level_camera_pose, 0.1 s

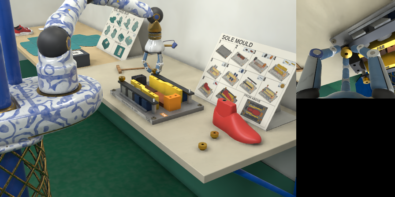R 23 574 1667, -1 100 0, -48 -1 -88, 30, tips 0 -23 146, 20 13 147, -19 12 147. Base. Camera 1487, -1 40 92, 100 1 0
R506644667499600500452499412030t500500500i500500500m500500500 B500500500

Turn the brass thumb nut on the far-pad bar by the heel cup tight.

R506644667499600500452499412040t500496500i505502499m495502500
